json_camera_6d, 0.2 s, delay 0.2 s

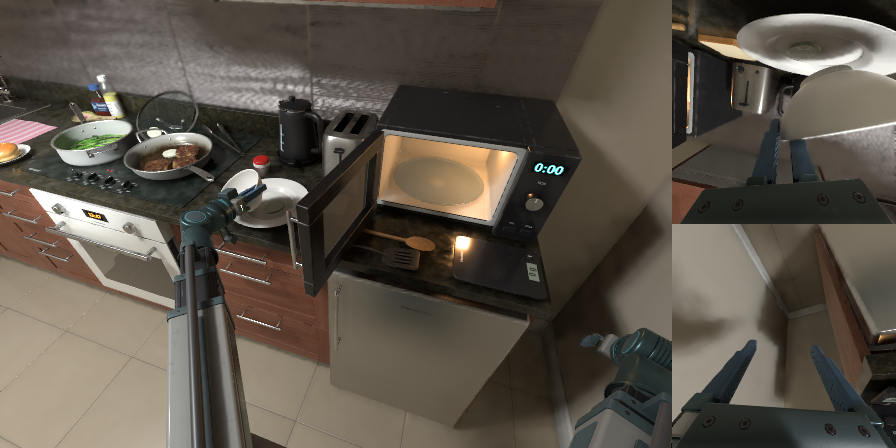R 593 289 680, 42 36 83, -68 -48 55, 80. L -218 -103 892, 41 -47 78, -90 -3 44, 13. Camera 1553, 0 -75 -66
{"right": {"position": [0.593, 0.289, 0.680], "rotation": [-0.597, 0.801, -0.040, -0.682, -0.480, 0.552], "gripper": 0.080}, "left": {"position": [-0.218, -0.103, 0.892], "rotation": [0.182, 0.881, 0.436, -0.895, -0.035, 0.444], "gripper": 0.013}}

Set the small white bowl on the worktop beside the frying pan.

{"right": {"position": [0.593, 0.289, 0.680], "rotation": [-0.596, 0.802, -0.039, -0.681, -0.480, 0.552], "gripper": 0.080}, "left": {"position": [-0.252, -0.068, 0.883], "rotation": [-0.130, 0.865, 0.485, -0.914, -0.294, 0.280], "gripper": 0.000}}
